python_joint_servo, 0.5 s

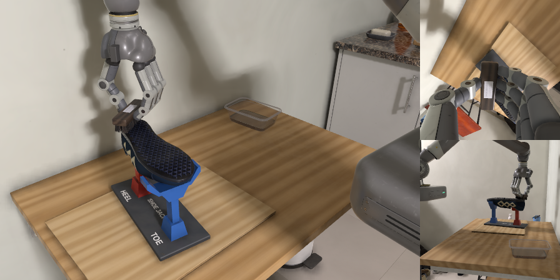R joints -32 41 -9 77 -13 74 141, 643 285 238, 0 1 -100, -77 -63 -1, 28, tips 0 -29 175, 30 22 178, 0 22 178, -30 22 177. Torso joints 783. Base. Camera -90 613 588, 70 -52 -49, -60 -80 -1
arm.servo_j([-0.553, 0.709, -0.162, 1.339, -0.232, 1.297, 2.466])
arm.gripper.move(0.028)
arm.move_thumb(0.000, -0.029, 0.175)
arm.move_index(0.030, 0.022, 0.178)
arm.move_middle(0.000, 0.022, 0.178)
arm.move_ring(-0.030, 0.022, 0.177)
torso.move(0.783)
base.move(0.000, 0.000, 0.000)

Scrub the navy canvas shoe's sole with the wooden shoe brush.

arm.servo_j([-0.524, 0.789, -0.171, 1.184, -0.260, 1.381, 2.418])
arm.gripper.move(0.013)
arm.move_thumb(0.000, -0.006, 0.167)
arm.move_index(0.030, 0.009, 0.173)
arm.move_middle(0.000, 0.010, 0.174)
arm.move_ring(-0.030, 0.009, 0.173)
